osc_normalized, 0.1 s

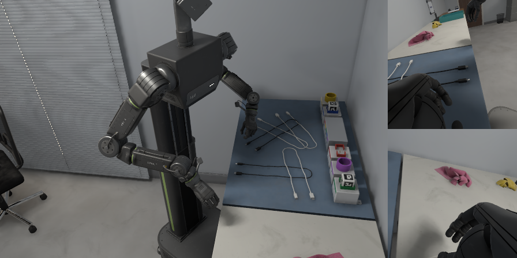R 316 -196 107, 6 33 -94, 98 -17 0, 23, tips 13 22 105, 18 57 105, 3 57 105, -10 57 102, -23 59 92. L 134 255 72, -26 -36 -90, -81 58 0, 14, tips 14 -20 91, 14 -58 91, 5 -36 62, -8 -34 56, -18 -33 50. Base. Camera 981 -896 1152, -59 56 -58, 73 68 -9

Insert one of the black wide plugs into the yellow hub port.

[0.000, 0.000, 0.000, 0.000, 0.000, 0.000, 0.44, 0.000, 0.000, 0.000, 0.000, 0.000, 0.000, 0.000, 0.000, 0.000, 0.000, 0.000, 0.000, 0.000, 0.000, 0.000, 0.069, 0.067, -0.001, 0.000, -0.001, 0.101, 0.64, 0.000, 0.000, 0.000, 0.000, 0.000, 0.000, 0.000, 0.000, 0.000, 0.000, 0.000, 0.000, 0.000, 0.000, 0.000, 0.000, 0.000, 0.000]
